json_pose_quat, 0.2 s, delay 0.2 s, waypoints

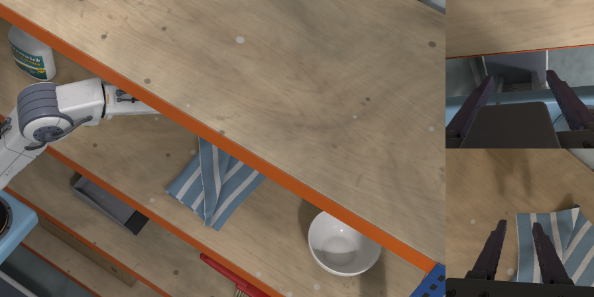R 724 -445 1056, 40 29 -87, 59 -81 0, 39. L 436 -57 971, 0 0 -100, 0 -100 0, 80. Camera -61 -917 2434, 46 23 -86, 55 -84 7
{"right": {"position": [0.724, -0.445, 1.056], "rotation": [0.080, -0.919, -0.300, -0.241], "gripper": 0.039}, "left": {"position": [0.436, -0.057, 0.971], "rotation": [0.001, -1.000, 0.001, 0.000], "gripper": 0.080}}

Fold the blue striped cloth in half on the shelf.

{"right": {"position": [0.731, -0.439, 1.053], "rotation": [0.080, -0.918, -0.303, -0.243]}, "left": {"position": [0.436, -0.057, 0.972]}}
